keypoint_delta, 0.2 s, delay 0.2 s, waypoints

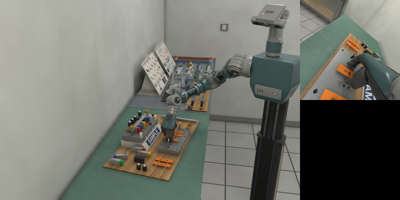R 113 906 1626, 1 100 -1, -34 0 -94, 23, tips 14 28 124, 24 66 125, 6 66 125, -10 42 57, -22 41 52. Base. Camera 959, 0 38 93, 100 1 0

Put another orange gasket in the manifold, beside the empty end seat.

R500501499500500498502501507t500501500i500499499m500499500r501499501l500500500
